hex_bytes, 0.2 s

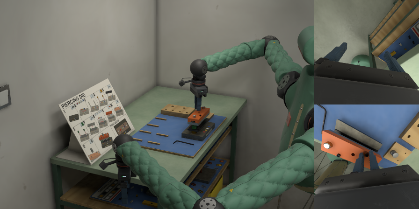R 202 828 2139, 0 100 0, -27 0 96, 16. L -129 963 1552, 0 100 0, 0 0 100, 110. Base. Camera 960, 0 35 94, 100 0 0

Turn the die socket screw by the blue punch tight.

7F38007FA7EA7E871ED9D800800800800800800000800800800
